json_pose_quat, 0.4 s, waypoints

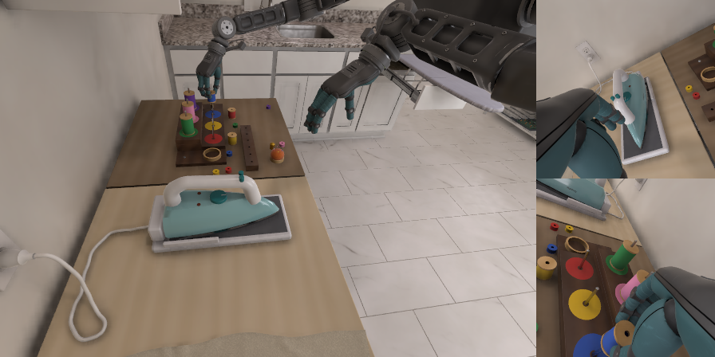R 549 -445 116, 3 -1 -100, 82 58 2, 24, tips 15 27 124, 24 65 125, 7 67 125, -10 43 56. L 395 60 255, 0 0 -100, -100 0 0, 96, tips 15 12 123, 21 -106 124, 4 -106 125, -13 -107 122. Base. Camera 778 494 567, -34 -65 -68, -91 42 6
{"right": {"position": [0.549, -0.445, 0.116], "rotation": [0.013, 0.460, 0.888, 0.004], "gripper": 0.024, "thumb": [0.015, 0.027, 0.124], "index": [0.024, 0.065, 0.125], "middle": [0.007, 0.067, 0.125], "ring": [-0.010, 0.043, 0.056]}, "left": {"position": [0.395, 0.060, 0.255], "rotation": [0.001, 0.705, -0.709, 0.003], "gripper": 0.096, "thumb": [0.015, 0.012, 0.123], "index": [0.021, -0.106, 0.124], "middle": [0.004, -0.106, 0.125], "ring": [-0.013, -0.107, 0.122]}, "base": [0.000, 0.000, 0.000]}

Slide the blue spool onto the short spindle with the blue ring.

{"right": {"position": [0.549, -0.444, 0.108], "gripper": 0.009, "thumb": [0.016, 0.037, 0.122], "index": [0.023, 0.060, 0.124], "middle": [0.007, 0.061, 0.123]}}
